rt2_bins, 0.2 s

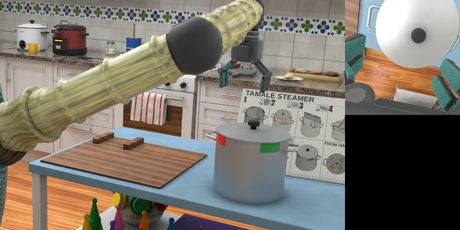R 704 -509 326, 0 0 -100, 23 -97 0, 112. Camera -543 -1225 566, 77 60 -23, 63 -78 5

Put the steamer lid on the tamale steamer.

1 128 128 128 128 128 128 0
